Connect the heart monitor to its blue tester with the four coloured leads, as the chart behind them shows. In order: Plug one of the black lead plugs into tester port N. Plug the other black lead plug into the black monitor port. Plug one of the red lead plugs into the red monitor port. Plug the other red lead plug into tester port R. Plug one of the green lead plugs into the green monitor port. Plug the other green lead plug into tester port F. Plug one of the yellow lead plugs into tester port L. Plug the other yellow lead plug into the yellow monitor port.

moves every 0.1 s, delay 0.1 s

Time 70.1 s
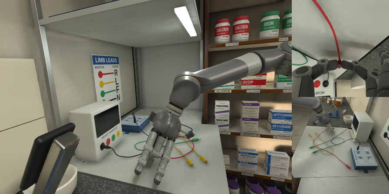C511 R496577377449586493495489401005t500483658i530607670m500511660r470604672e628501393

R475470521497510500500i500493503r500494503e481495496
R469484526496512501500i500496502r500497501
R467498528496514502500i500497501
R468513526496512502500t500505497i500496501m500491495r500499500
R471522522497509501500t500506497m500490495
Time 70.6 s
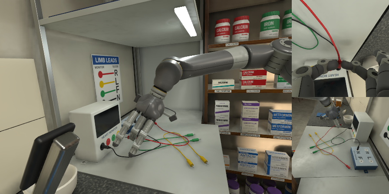C511 R482565389448585498476483404005t500483658i530599675m500511660r470596676e617500392

R476524518498507501500t500507496i500498501m500489494
R481520512t500508496m500487493
R485513508t500509495m500486492
R488507506501501501500
R493502502t500506496i500499500m500490494r500499500
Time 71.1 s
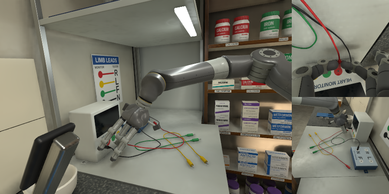C511 R469575398447585500467479408005t500483658i530595676m500511661r470595676e604507394

Rt500504498m500493497
hold
hold
R499498502500499499500m500493496
R497497504499498499500
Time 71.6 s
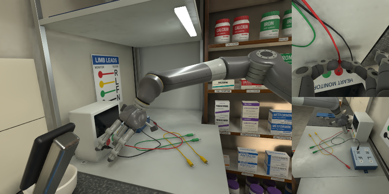C511 R467576398447584501466479408005t500483658i530594676m500511661r470594676e602507394

R495498503
R495500503
R495500502
R496499502e495504501
R496499501e496504501
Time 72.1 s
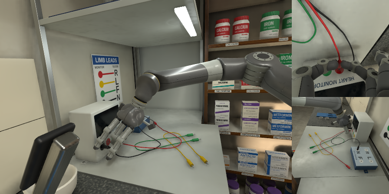C511 R465575400447585499467479408005t500483658i530594676m500511661r470594676e599509394

R496500501e495502500
R496500502e495502500
R496500502
R496500502t500505497r500501500
R496500502m500491495
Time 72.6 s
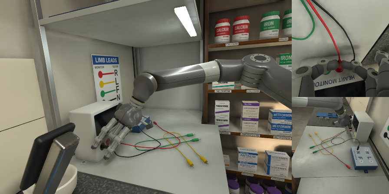C511 R463575401447585499468479408005t500483658i530594676m500511661r470594676e597511394

R497500501t500506496m500490494
Rt500504497m500494496r500499500
hold
hold
R503499499t500504498
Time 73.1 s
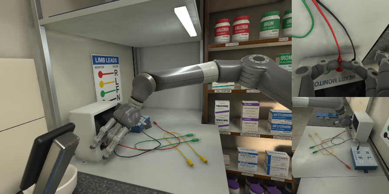C511 R461575401447585499468479408005t500483658i530594676m500511660r470594676e596511394

R507499498
R514497494500499499500
R521495489500498499500
R528495481500495498500
R533498474499492497500
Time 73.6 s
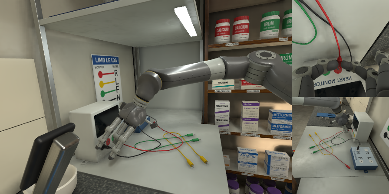C511 R469574397448586498469480407005t500483658i530594676m500511660r470594676e602508394

R535503468498489496500m500493496r500501500e524497504
R535508467498486495500t500506497m500492496e522502506
R532513472498487495500m500490495e519505506
R528517479497490496500t500507496m500489494e516507506
R521519487498493497500t500508496m500488493e512508506
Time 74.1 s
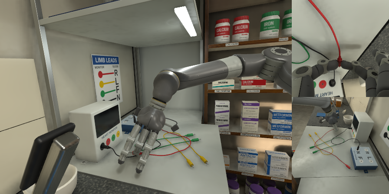C511 R488578381456589486488479403005t500483658i530594676m500511661r470595676e615506396

R513518493499496499500t500509495m500486492e508508505
R506514497499498499500t500507496m500488493
R503508499t500505497m500492496
R501504500t500502499m500497499
Rt500499500m500501500
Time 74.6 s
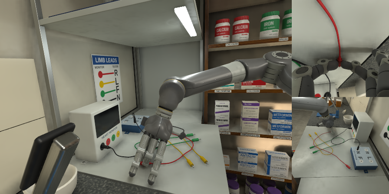C511 R493585378459589482493478403005t500483658i530594676m500511661r470595676e619509398

Rt500497500m500502500
Rt500496500m500504500
Rt500493500i500507497m500509500r500507497
Ri500519490m500509499r500518490
Ri500520489r500520488
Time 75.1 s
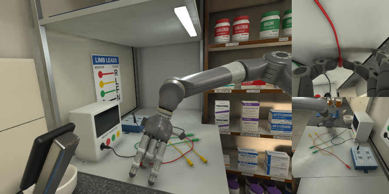C511 R493585378459589482493478403016t500478658i530598675m500517661r470598675e619509398

Ri500519488r500518488
Ri500514490r500513491
Ri500509492r500509493
Ri500505496r500506495
Ri500504496
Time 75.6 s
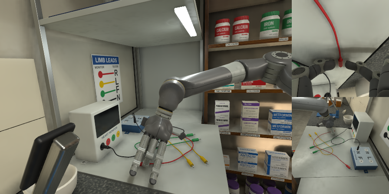C511 R493585378459589482493478403023t500475658i530621660m500522660r470622659e619509398

Rr500504496
hold
Ri500505496
R501500499502499502500r500503497
R502500499505498504500i500503497
R503501498508497506500
R503502497508497507500
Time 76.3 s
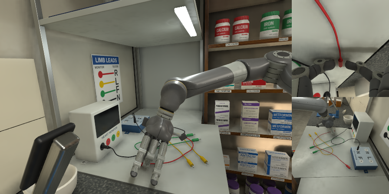C511 R494586378456589485495481402023t500475658i530625657m500522660r470621660e621508398

R503503497506498505500r500503497
R502503498503498503500
R501502500501499501500
R500502500r500503497
Rt500500501
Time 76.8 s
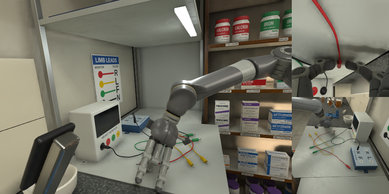C511 R494586377450586491500490400023t500476657i530625657m500522660r470620661e625506396

Rr500503497
Rt500503501m500496500r500506495
Rt500504501m500495500
hold
Rt500504500m500495500r500503497
Rm500495500
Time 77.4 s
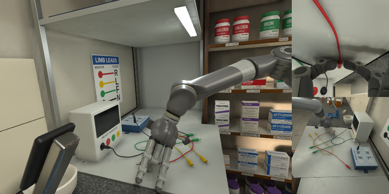C511 R494586377450586492500491400015t500479657i530625657m500517660r470624658e625506396

Rt500503500m500495500
Rt500503500m500495500
Rt500503501m500495500
Rt500500501m500499500
Rt500501499i500498502m500496497r500502498
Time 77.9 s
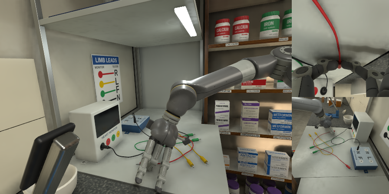C511 R494586377450586492500490400006t500483658i530625657m500512661r470621660e625506396

Ri500494505r500500499
Rt500503498i500493506m500494497r500499501
Ri500493506r500499501
Rt500504498i500492506m500494497r500499500
Rt500505498m500493497r500498501
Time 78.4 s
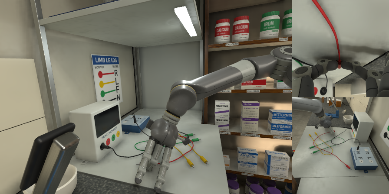C511 R494586377450586491500490400006t500482657i530620661m500511660r470618663e625506396

Rm500492496r500498502
R500501500t500506498i500492506m500491496r500493505
R500499500
R500496501t500507497i500492506m500489495
R499488501t500508496i500492505m500488494r500494503
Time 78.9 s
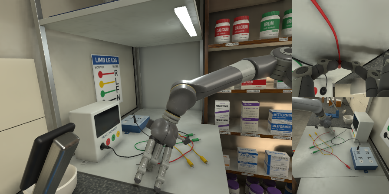C511 R495586377450586490500489401005t500483658i530615665m500511661r470611668e625506397

R498480502501501500500i500493505m500487493r500494504
R496472504500502500500i500494504r500493504
R492466507499504500500t500506497i500492504m500491495r500492505e498491494
R485465514498508500500t500505497i500495503m500493496r500494503e491492494
R478469520497511501500i500496502r500495502
